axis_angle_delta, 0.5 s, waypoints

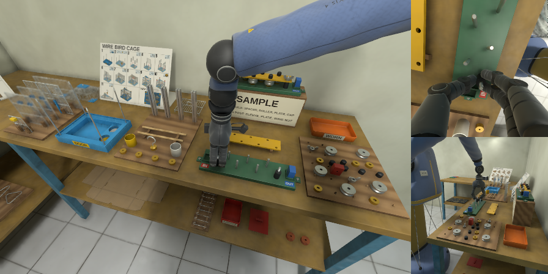R 569 147 36, -1 1 -100, -97 -26 0, 7, tips 0 -17 177, 15 12 178, -15 14 178. Camera 134 28 543, 70 27 -67, 36 -93 0

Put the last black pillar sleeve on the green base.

position: 0.1 0.0 1.6; gripper: 1.8; thumb: 0.0 -0.5 0.0; index: 0.0 0.7 0.0; middle: 0.0 0.5 0.0
